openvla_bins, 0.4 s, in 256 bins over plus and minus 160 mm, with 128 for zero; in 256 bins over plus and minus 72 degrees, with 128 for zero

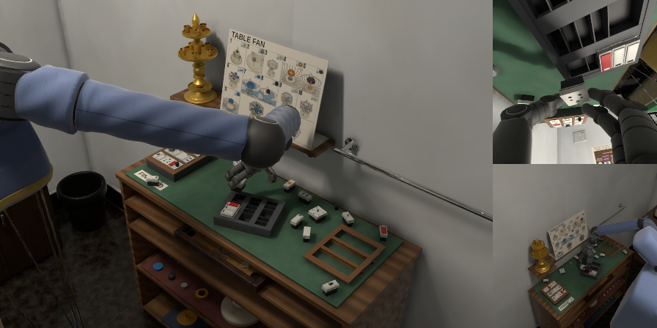R -27 51 1924, -51 48 71, -69 27 -67, 35, tips 0 -30 177, 15 31 179, -15 23 177. Base. Camera 1238, -1 -83 -56

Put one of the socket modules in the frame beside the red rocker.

129 139 122 129 125 127 27 128 132 127 128 125 127 128 125 127 128 128 128
